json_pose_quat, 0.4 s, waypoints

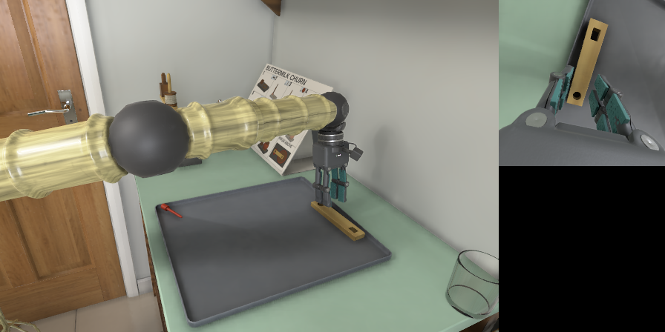R 909 -629 64, -6 -21 -97, -96 27 1, 40. Base. Camera 235 -982 521, 63 62 -46, 71 -70 3
{"arm": {"position": [0.909, -0.629, 0.064], "rotation": [0.091, 0.601, -0.791, 0.066], "gripper": 0.040}, "base": [0.000, 0.000, 0.000]}

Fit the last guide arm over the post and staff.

{"arm": {"position": [0.906, -0.635, 0.028], "rotation": [0.087, 0.597, -0.794, 0.069]}}
